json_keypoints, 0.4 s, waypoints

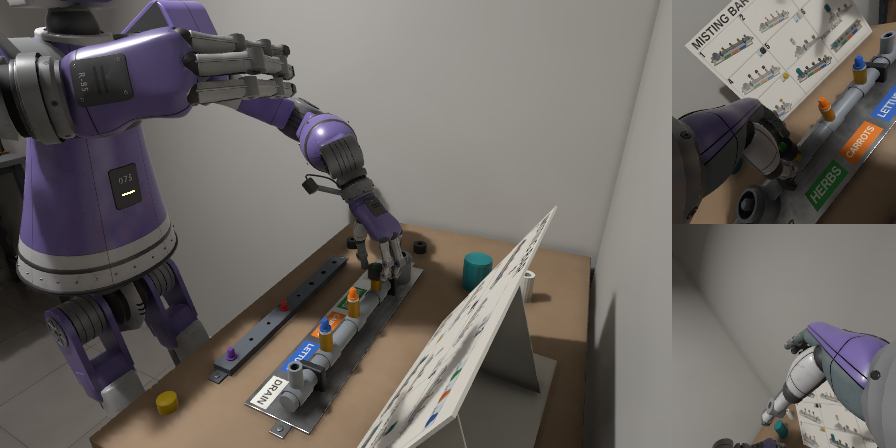R 415 -106 1316, 4 97 -24, 95 4 30, 96, tips 15 -12 123, 21 106 124, 4 106 125, -13 107 122. L 418 213 938, -1 0 -100, -94 34 1, 41, tips 15 -19 124, 24 -75 125, 6 -75 125, -10 -40 66. Base. Camera 712 -427 1356, -46 78 -42, 87 49 -4
{"right": {"points": [410.7, -222.3, 1344.4, 360.1, -108.1, 1298.0, 470.5, -103.7, 1333.4], "thumb": [15.0, -12.0, 123.1], "index": [21.1, 105.6, 124.2], "middle": [4.0, 106.3, 125.3], "ring": [-12.5, 106.7, 121.6]}, "left": {"points": [418.5, 212.9, 1057.8, 388.8, 223.2, 938.0, 446.6, 202.6, 937.6], "thumb": [14.8, -18.7, 124.2], "index": [23.6, -74.7, 125.1], "middle": [6.4, -75.5, 125.1], "ring": [-10.1, -40.4, 65.8]}, "base": [0.0, 0.0, 0.000]}

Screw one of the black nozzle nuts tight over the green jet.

{"right": {"points": [410.6, -222.7, 1345.3, 360.2, -108.4, 1298.8, 470.6, -104.1, 1334.2]}, "left": {"points": [418.8, 212.8, 1058.3, 395.6, 200.5, 938.4, 441.1, 225.6, 938.3], "thumb": [14.8, -23.7, 124.2], "index": [23.6, -70.7, 125.1], "middle": [6.4, -70.5, 125.1], "ring": [-10.1, -40.4, 65.9]}, "base": [-0.6, 0.1, 0.000]}
